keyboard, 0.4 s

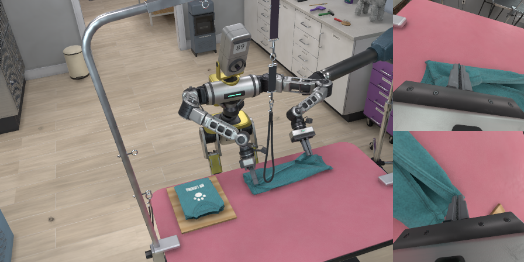R 176 1234 1342, 23 85 -47, -16 -44 -88, 2. L 446 1190 1471, 22 59 -78, -96 0 -27, 4. Base. Camera 2189, -4 57 82, 100 8 0

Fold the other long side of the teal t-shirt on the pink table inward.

R> d7 r17 s19 i1 e4 l6 x2 L> d15 r41 s51 q1 x3
